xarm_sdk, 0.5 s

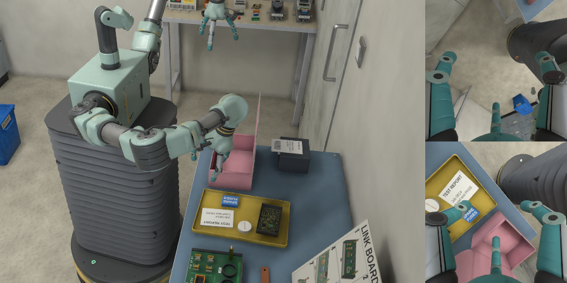R 439 -173 154, -26 -2 -97, -45 89 11, 96, tips 0 -57 147, 48 28 147, -48 28 147. L 307 333 352, 0 0 -100, 0 -100 0, 142, tips 0 82 147, 71 -41 147, -71 -41 147. Base. Camera 708 -1159 1055, -20 76 -62, 96 28 3
right.set_servo_cartesian([439.2, -173.3, 154.4, 173.8, -13.7, -151.7])
right.set_gripper_position(574)
right.move_thumb(0.0, -56.9, 147.0)
right.move_index(48.1, 28.0, 147.0)
right.move_middle(-48.1, 27.8, 147.0)
left.set_servo_cartesian([307.3, 332.6, 351.6, 179.9, 0.1, 0.0])
left.set_gripper_position(850)
left.move_thumb(0.0, 82.0, 146.6)
left.move_index(71.1, -41.1, 146.5)
left.move_middle(-71.1, -41.0, 146.5)
base.move(0.0, 0.0, 0.0)

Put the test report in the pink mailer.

right.set_servo_cartesian([458.1, -262.8, 87.0, 169.0, -18.8, -136.9])
right.set_gripper_position(580)
right.move_thumb(0.0, -57.4, 146.9)
right.move_index(48.8, 28.5, 146.8)
right.move_middle(-48.0, 27.7, 147.0)
left.set_servo_cartesian([307.3, 332.2, 351.7, 179.9, 0.0, 0.0])
base.move(0.0, -0.1, 0.0)
